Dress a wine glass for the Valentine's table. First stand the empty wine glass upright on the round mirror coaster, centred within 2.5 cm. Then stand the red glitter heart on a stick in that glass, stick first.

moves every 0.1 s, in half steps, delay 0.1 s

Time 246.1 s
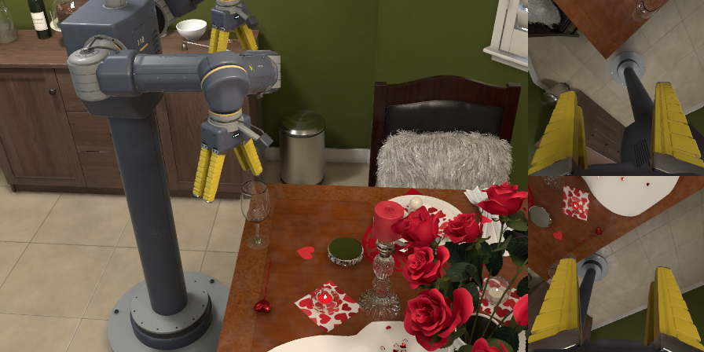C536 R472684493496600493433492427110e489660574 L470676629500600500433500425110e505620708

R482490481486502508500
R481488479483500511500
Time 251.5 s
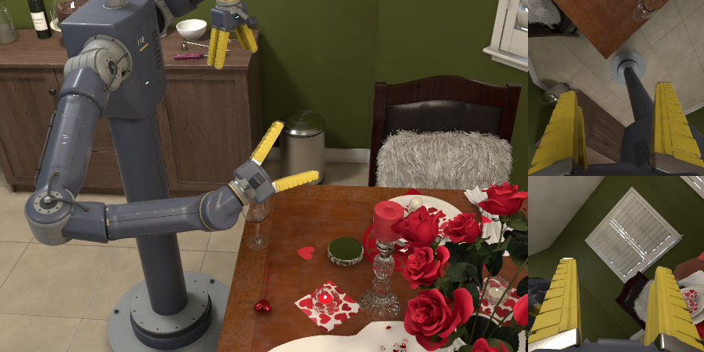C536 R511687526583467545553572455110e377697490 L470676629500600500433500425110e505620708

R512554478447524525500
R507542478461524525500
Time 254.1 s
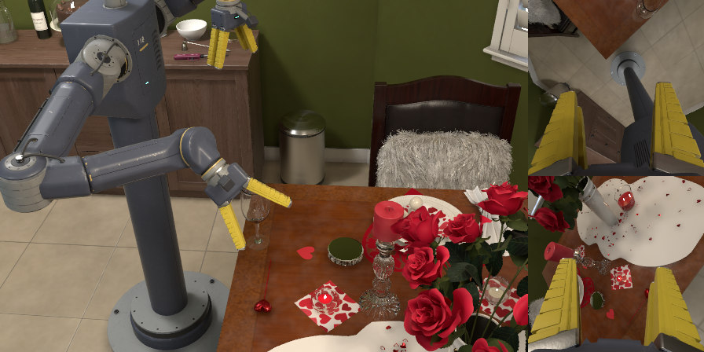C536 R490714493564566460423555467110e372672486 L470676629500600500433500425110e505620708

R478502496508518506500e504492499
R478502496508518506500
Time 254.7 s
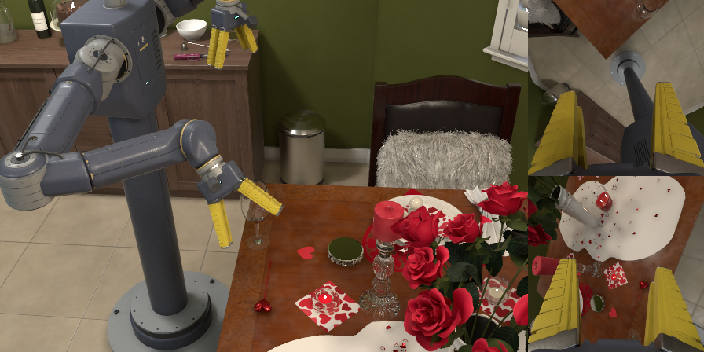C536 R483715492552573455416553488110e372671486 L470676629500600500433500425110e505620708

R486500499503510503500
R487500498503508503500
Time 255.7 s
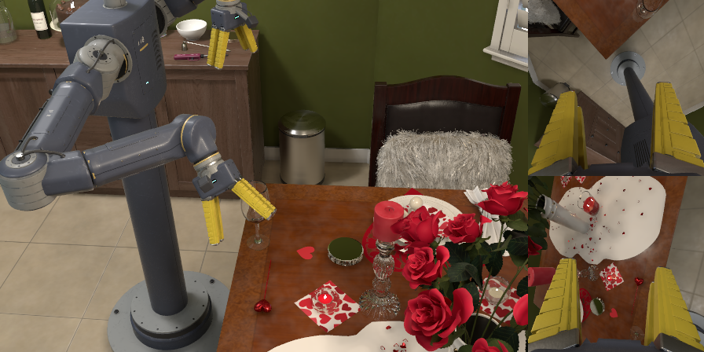C536 R479714492544576453413550499110e373671486 L470676629500600500433500425110e505620708

hold
R501510501503500503460 L502510490499500499500
R501522504505500506500 L505522476496498496500
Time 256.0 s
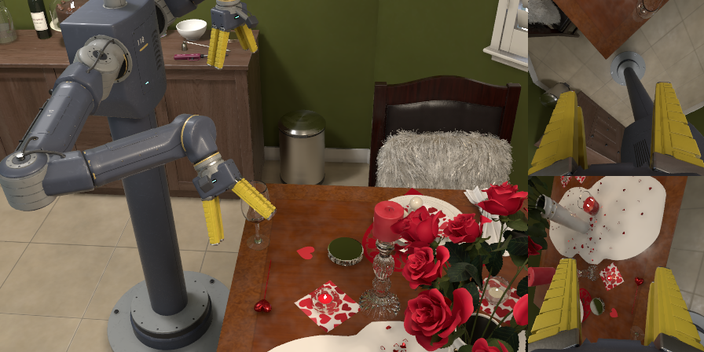C536 R479714492544576453413550499110e373671486 L470676629500600500433500425110e505620708

R504540507510500507500e514502501 L509542456493498490500
R507554510514500512500 L512558442489496485500
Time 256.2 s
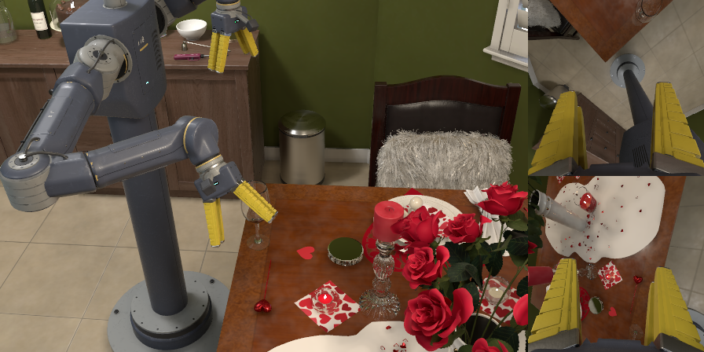C536 R479717492542579455412547501110e374671486 L470679626502600498434500425110e505621706

R509566513516500515500 L514570430487496482500
R508580517519500518500 L517574424487496482500
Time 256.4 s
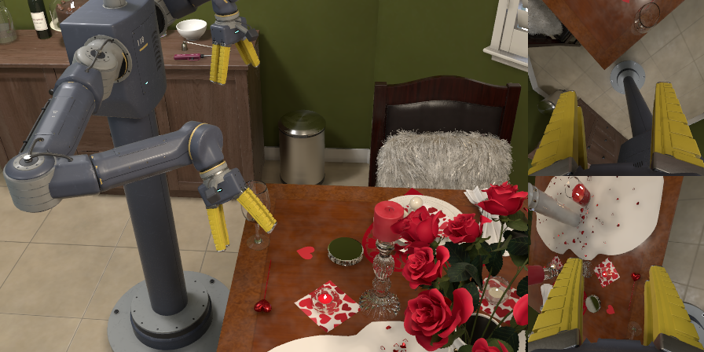C536 R480723493538583459410543503091e376672486 L472685619508600494435501424110e506623701

R508584517520500519500 L517576421485496484500
R508584517520500519500 L517576421484496482500
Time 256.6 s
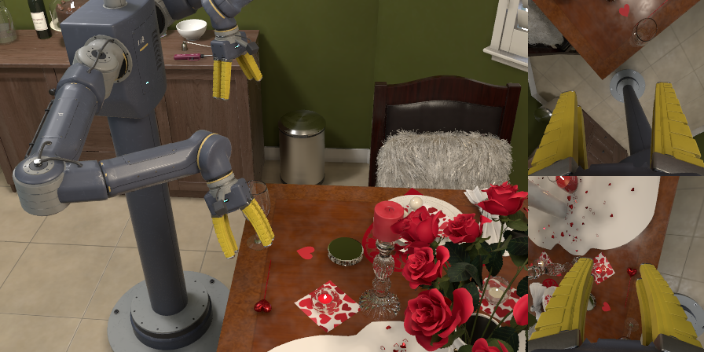C536 R481732495533588465407537506071e380674486 L473693611514599490436501423110e506627694

R509584519520500519500 L519576423482496481500e500550435
R508584517520500519500 L517574421484496480500e496550433
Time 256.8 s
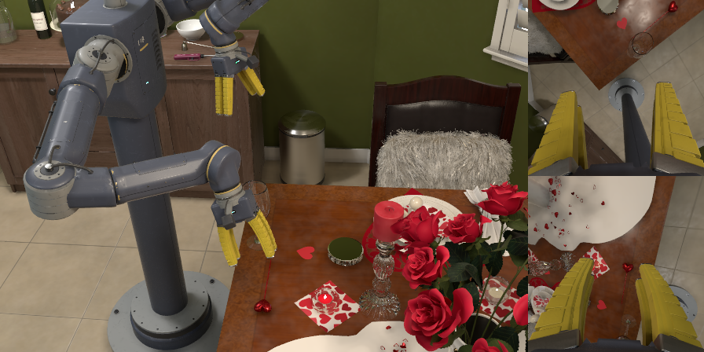C536 R482741497526592472405530509071e384677486 L475701603520597485437501422110e506631688

R508582517520500519500 L517576421485496481500
R508582517519500518500 L517576421485494481500
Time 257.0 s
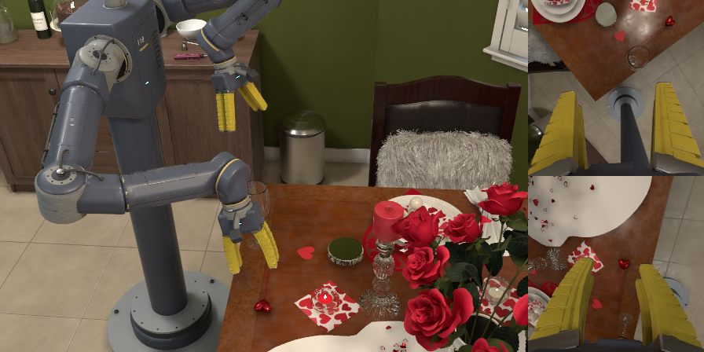C536 R483750499520596479403522511071e388681487 L477709595527594481439501421110e506636681

R508584517519500518500 L516576423484494482500
R509582519519500518500 L517574424484496482500
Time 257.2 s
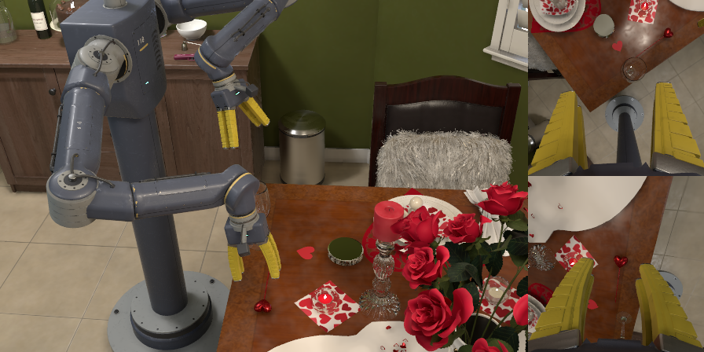C536 R483759501513598485402515512071e392684488 L479717587533592477441501420110e504641673

R508572517518500516500 L517572427484496482500e483558440
R507560513515500513500 L514564433487496482500e481556444
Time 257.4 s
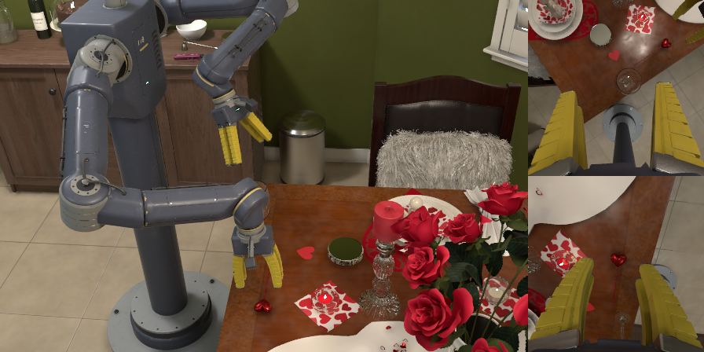C536 R484767503506600493401507513071e397688489 L481725579539588473442501419110e503647666

R505544509511500509500 L511548449491498487500
R503530506508500506500 L507532466492500491500
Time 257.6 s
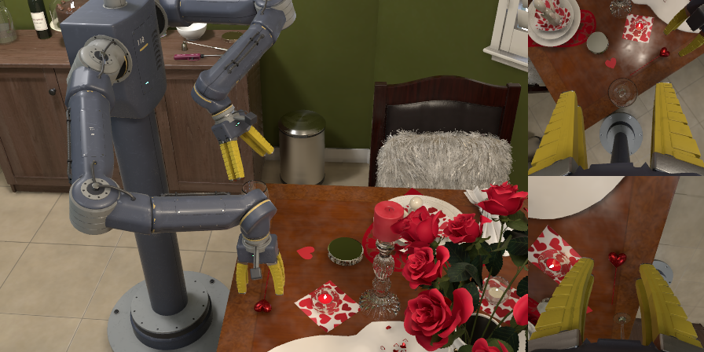C536 R485773504502600498401502513071e401692491 L482731572544585470443501418110e501653660

R500512503 L505514485
L502506496
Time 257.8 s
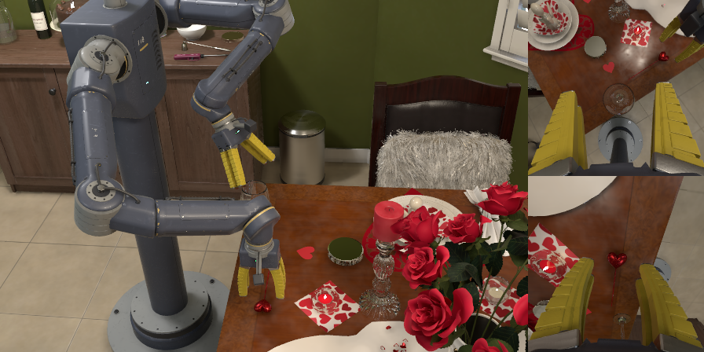C536 R485776504500600500401500513071e403693492 L483734570546583468443500418110e499655657

hold
L500500500
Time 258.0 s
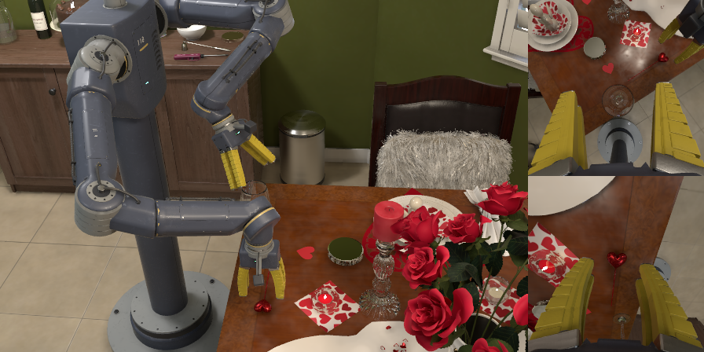C536 R485776504500600500401500513071e403694492 L483734569546583468443500418110e499656657

R500502500 L500500500
R500508500 L500510500
R500518500 L500522500
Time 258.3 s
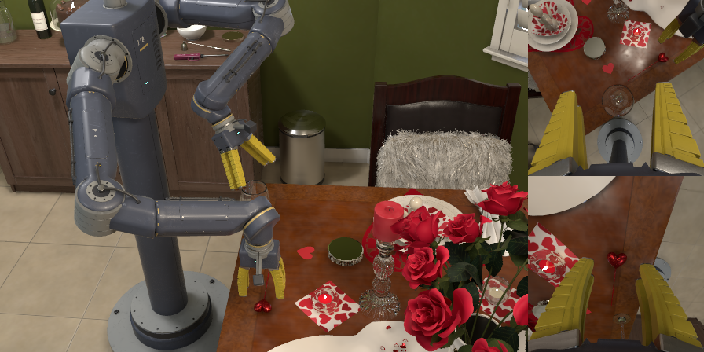C536 R485776504500600500401500513071e403694492 L483734569546583468443500418110e499656657

R500534500 L500542500
R499548501500498500500 L500560500
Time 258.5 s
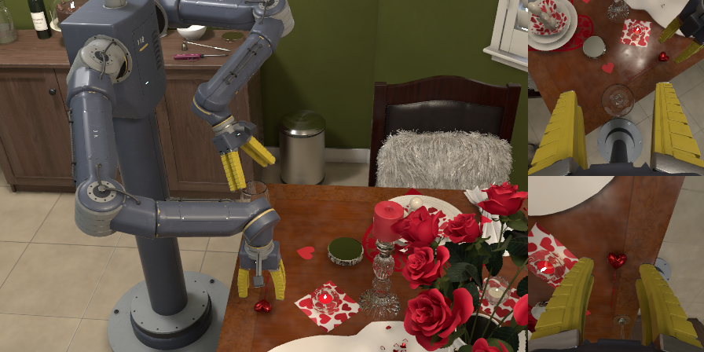C536 R485777504500600500401500513071e403694492 L483736569546583468443500418110e499658657

R497556503 L497572500
R497554503 L499574499
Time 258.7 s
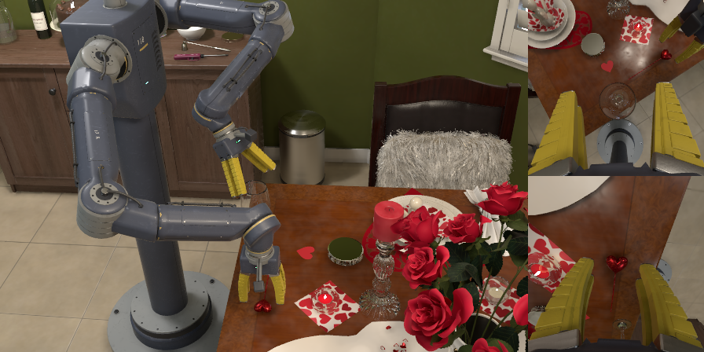C536 R485782505500600500401500513071e404697493 L483742569546583468443500418110e499662656

R499544501 L499564501e496552493
R500532500 L499550501e497544497
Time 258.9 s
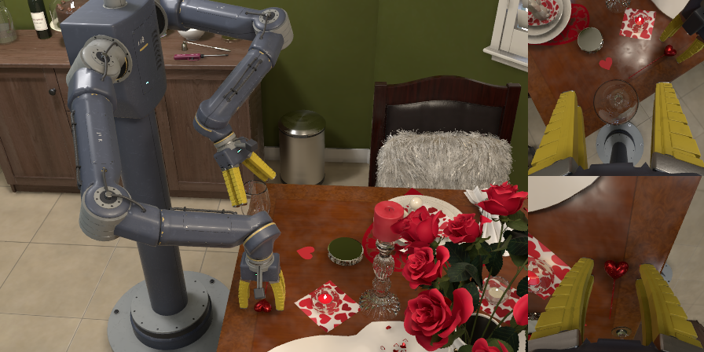C536 R485788505500600500401500512071e404699494 L483750569546583468443500418110e498667655

R500520500 L501532501
R500510500 L500518500
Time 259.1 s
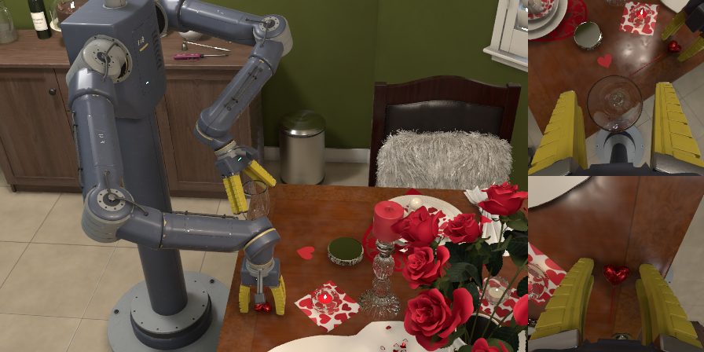C536 R485792505500600500401500512071e405701494 L483756569546583468443500418110e498672655

hold
R500500500
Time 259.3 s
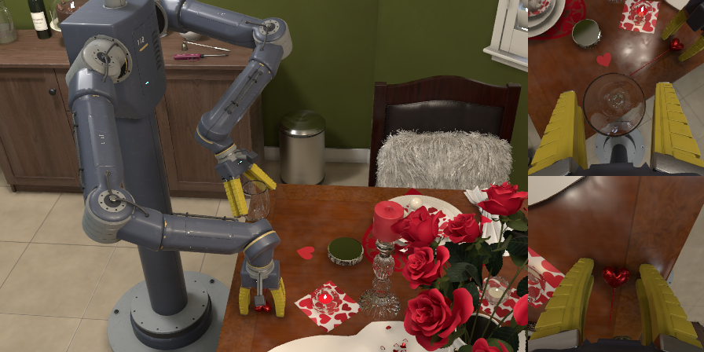C536 R485793505500600500401500512071e405702495 L483758569546583468443500418110e498673654

L500500500
hold
R500500500500500500460 L500500500500498500460
R500500500500500500460 L500500500500498500460
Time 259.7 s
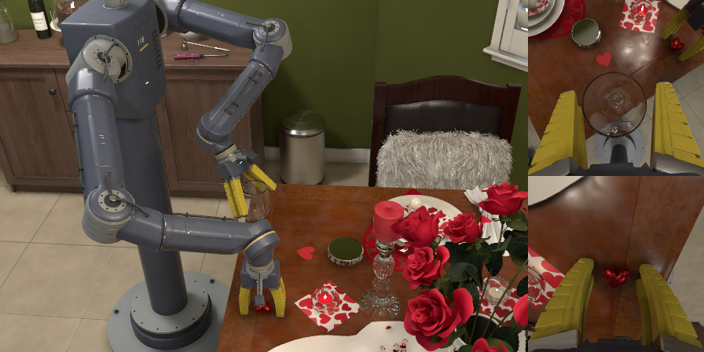C536 R485793505500600500401500512071e405702495 L482758569546583468443500418110e498673654

R500500500500500500460 L500500500500500500460
L500500500500500500460
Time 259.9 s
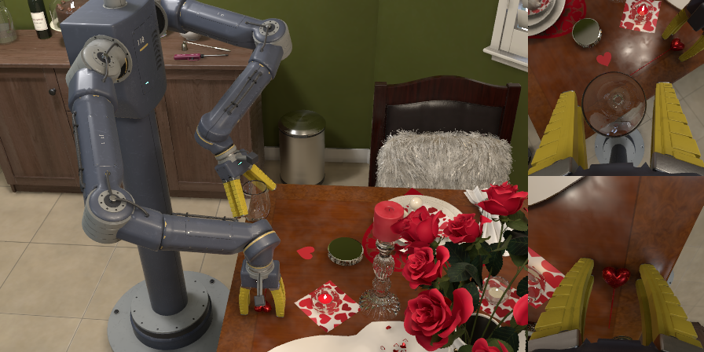C536 R485793505500600500401500512071e405702495 L482758569546583468444500417109e498673654

R500500500500500500460 L500500500500500500460
R500500500500500500460 L500500500500500500460
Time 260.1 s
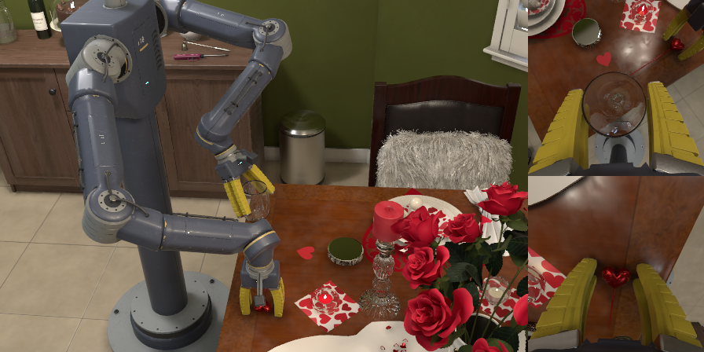C536 R485793505500600500401500512056e405702495 L482758570546583468443500418087e498673654

R500500500500500500460 L500500500500500500490
R500500500500500500467 L500500500501500499490
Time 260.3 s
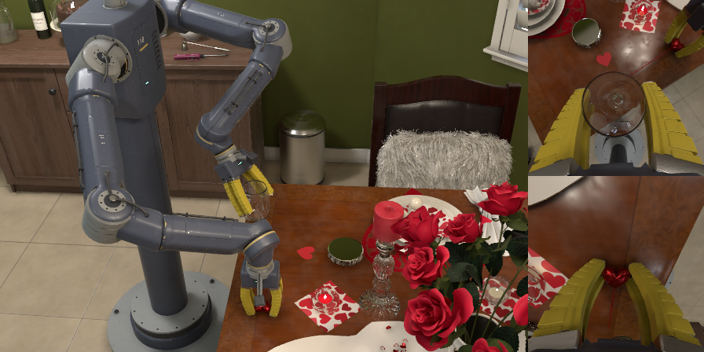C536 R485793505500600500401500512033e405702495 L482758569546583468443500418079e498673654

L500500500501500499490
hold
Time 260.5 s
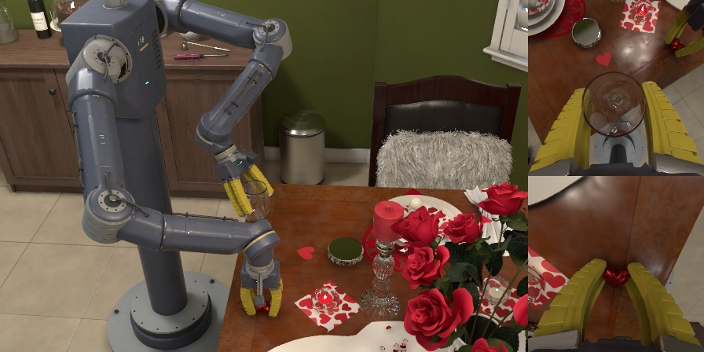C536 R485793505500600500401500512032e405702495 L482758569546583468443500418078e498673654

L501498501
R500494500 L501492501
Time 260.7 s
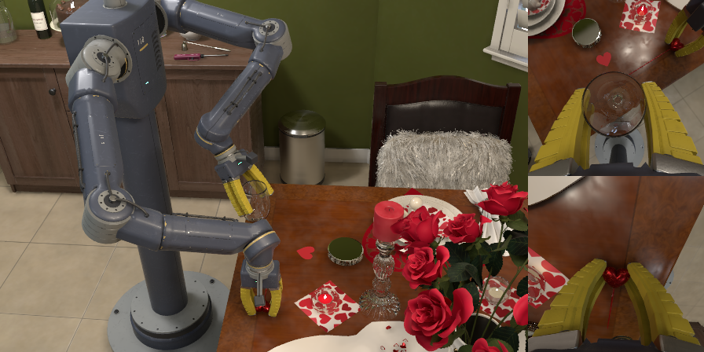C536 R485793505500600500401500512031e405702495 L482758569546583468443500418078e498673654

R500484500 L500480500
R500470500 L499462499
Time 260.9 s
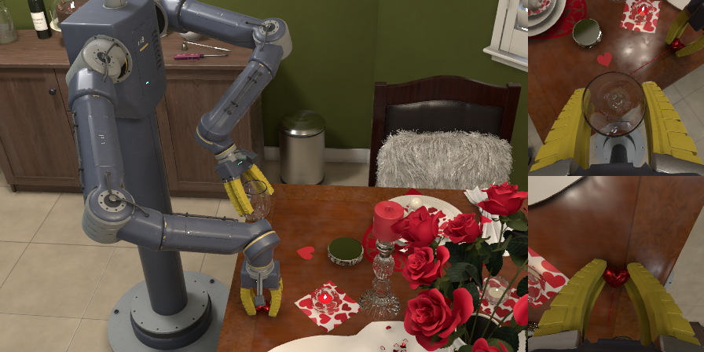C536 R485793505500600500401500512031e405702494 L483757570547583468443500418078e498673654

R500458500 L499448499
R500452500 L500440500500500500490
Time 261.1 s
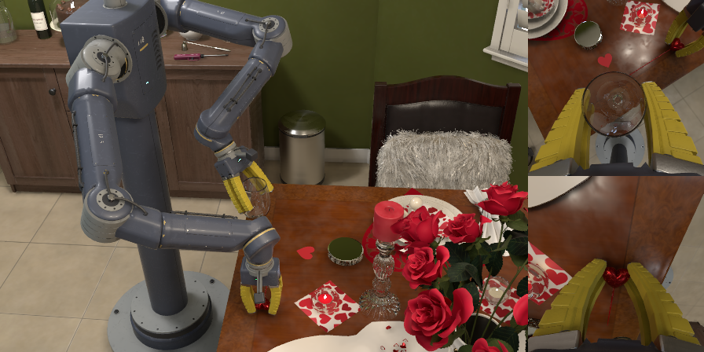C536 R485790505500600500401500512031e404700494 L482754570547583468443500418080e498670654

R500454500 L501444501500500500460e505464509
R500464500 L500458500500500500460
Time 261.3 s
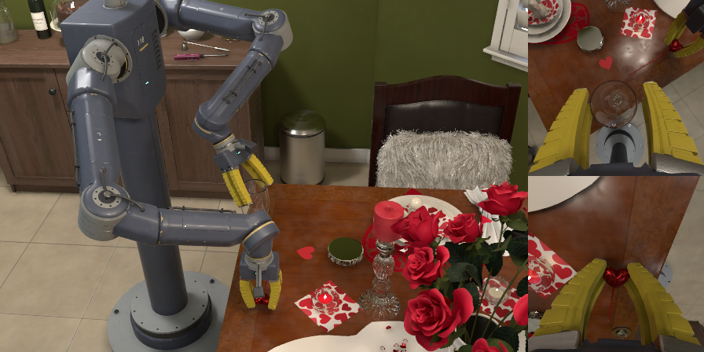C536 R485785505501600500401501512031e403698493 L482748570547582468443500418081e498665655

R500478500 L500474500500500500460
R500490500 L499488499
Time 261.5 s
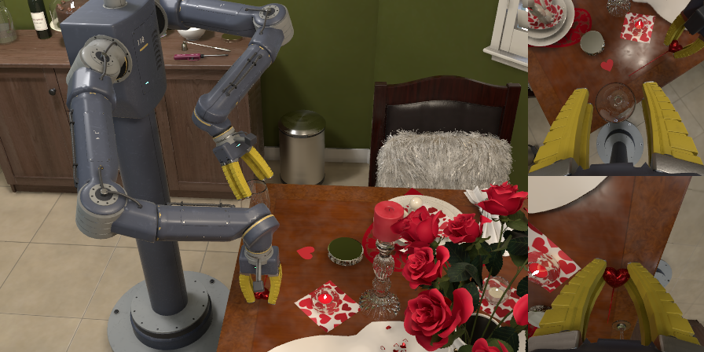C536 R485780505500600500401500512031e403696492 L482742570547582468443500418081e499661656

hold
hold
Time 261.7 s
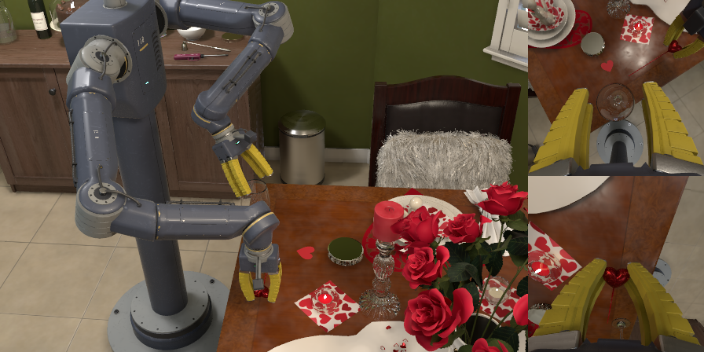C536 R485779505500600500401500512031e403695492 L482741570547582468443500418081e499661656

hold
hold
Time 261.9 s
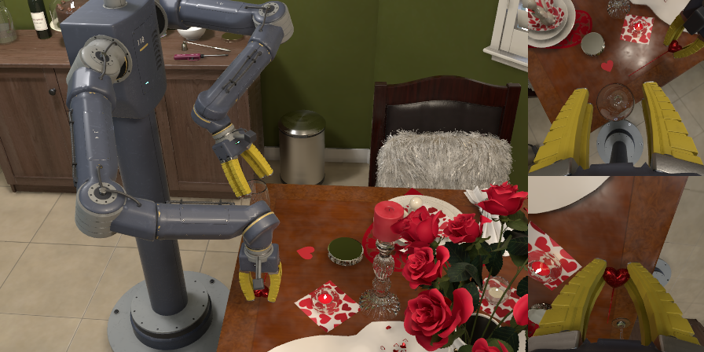C536 R485779505500600500401500512031e403695492 L482741570547582468443500418081e499661656

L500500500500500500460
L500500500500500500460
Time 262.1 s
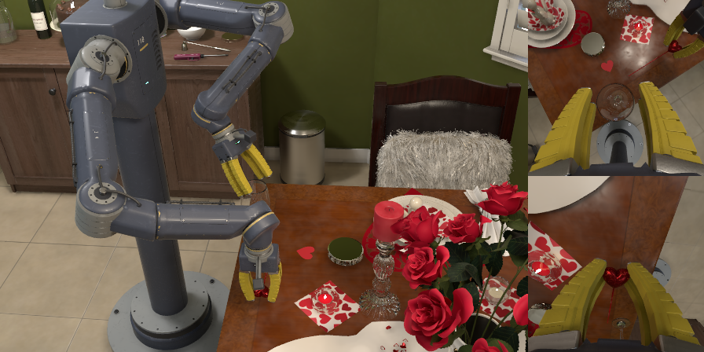C536 R485779505500600500401500512031e403695492 L482741570547582468443500418066e499661656

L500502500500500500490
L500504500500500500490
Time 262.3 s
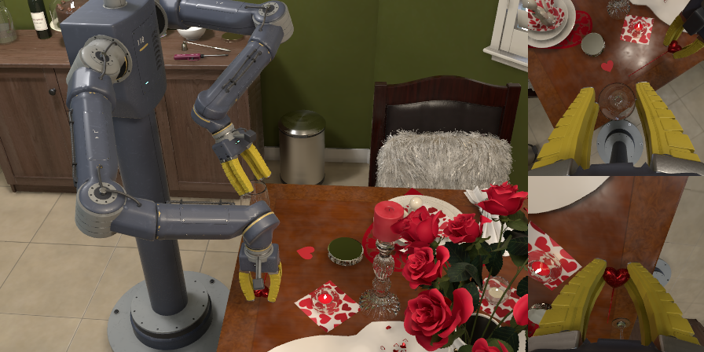C536 R485779505500600500401500512031e403695492 L482741570547582468443500418060e499661656

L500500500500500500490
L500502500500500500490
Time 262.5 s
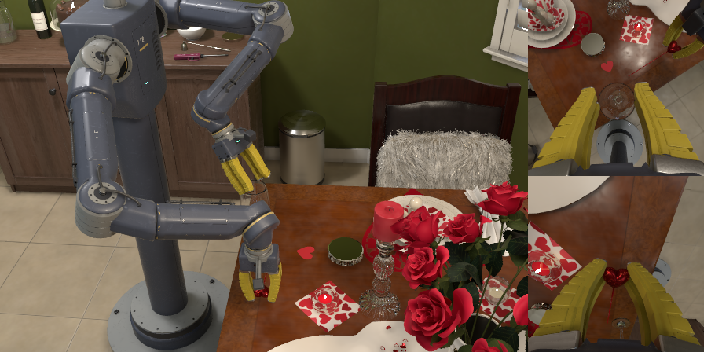C536 R485779505500600500401500512031e403695492 L482741569547582468443500418059e499661656

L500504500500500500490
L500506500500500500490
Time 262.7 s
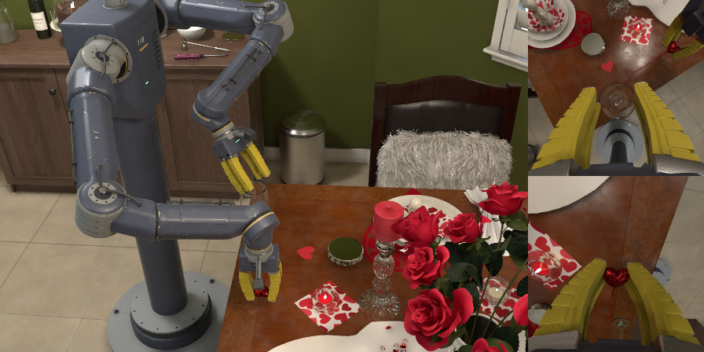C536 R485779505500600500401500512031e403695492 L482740570547582467443500418057e499660656

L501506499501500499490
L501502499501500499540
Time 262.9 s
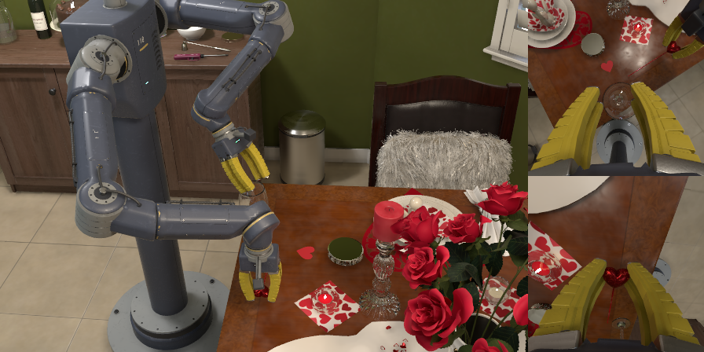C536 R485779505500600500401500512031e403695492 L482740570547582467443500418048e499660656

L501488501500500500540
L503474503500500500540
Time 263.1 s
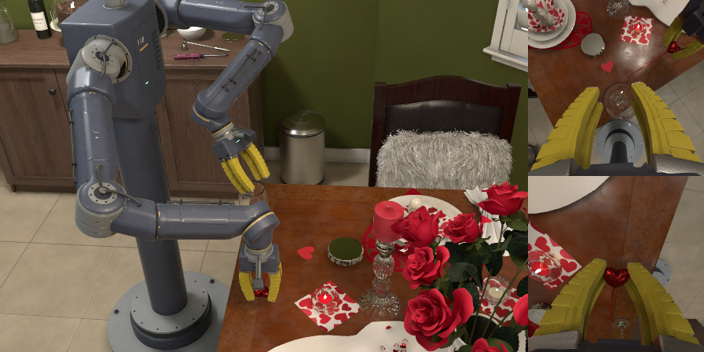C536 R485779505500600500401500512031e403695492 L482740569547582468443500418049e499660656

L501472501500500500540
L500482497500500500540
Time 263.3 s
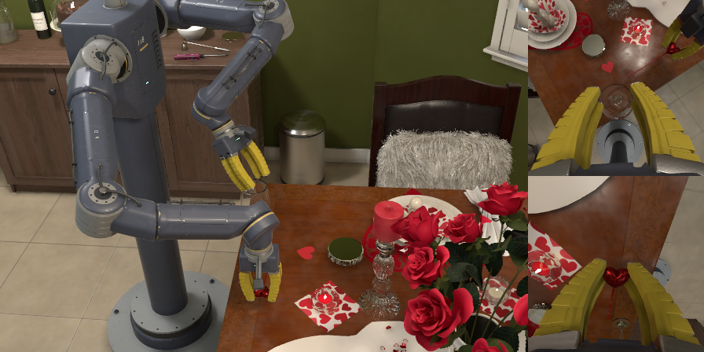C536 R485779505500600500401500512031e403695492 L483738570547582468443500418046e499658656

L500492497500500500540
L501496499500500500539
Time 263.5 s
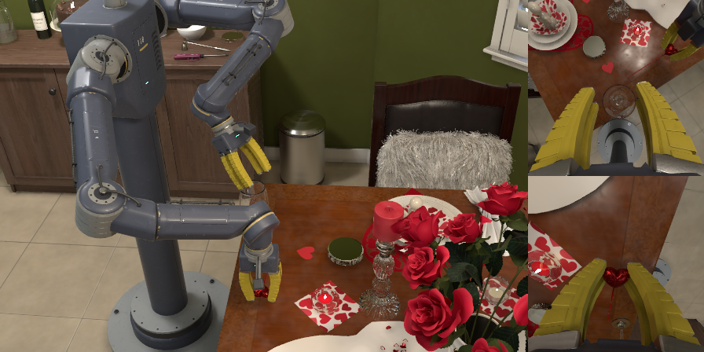C536 R485779505500600500401500512031e403695492 L482736570547582468443500418071e499657656

hold
hold
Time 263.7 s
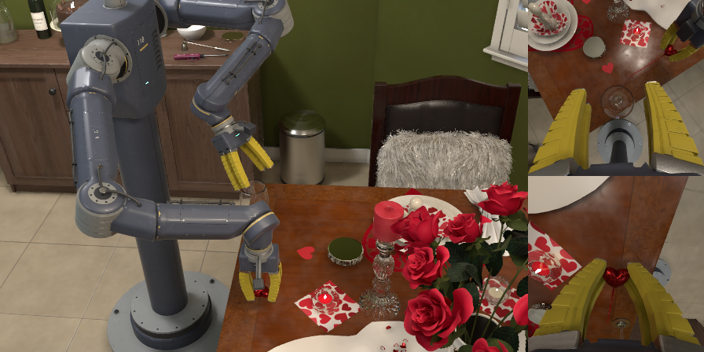C536 R485779505500600500401500512031e403695492 L482735569547582468443500418089e499657656

hold
hold
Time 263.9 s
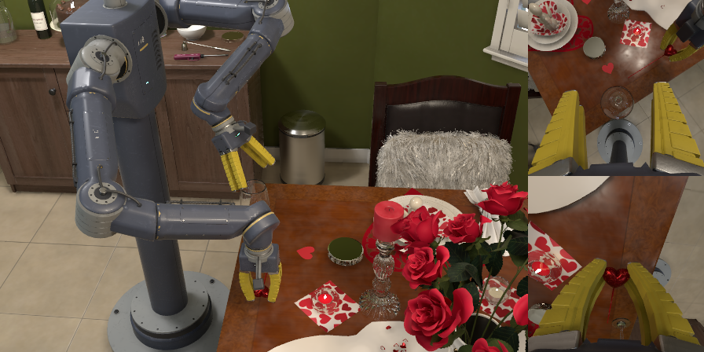C536 R485779505500600500401500512031e403695492 L483735569547582468443500418110e499656657

hold
hold
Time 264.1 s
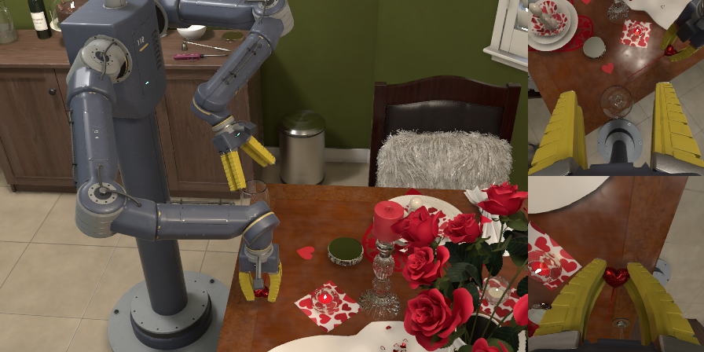C536 R485779505500600500401500512031e403695492 L483735569547582468443500418110e499656657

hold
hold
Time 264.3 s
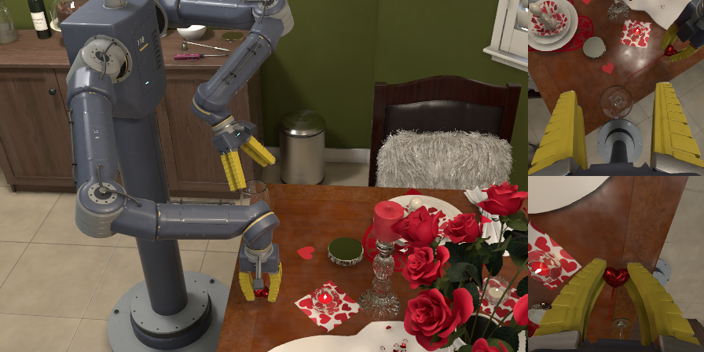C536 R485779505500600500401500512031e403695492 L483735569547582468443500418110e499656657

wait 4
L500502500
L499514501
